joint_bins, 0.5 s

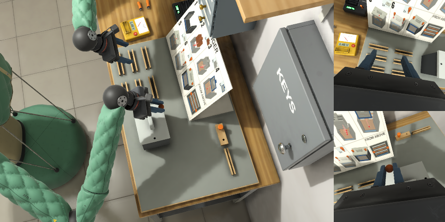R joints 51 40 -43 124 -147 96 52, 781 -178 187, 70 2 -72, 4 -100 0, 20. L joints 98 38 -98 131 -126 91 101, 673 65 191, 63 8 -78, 12 -99 0, 69. Torso joints 663. Camera 796 -669 1499, 1 34 -94, 99 -11 -3

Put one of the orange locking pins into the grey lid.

123 127 123 143 121 137 138 0 128 128 128 128 128 128 128 160 128
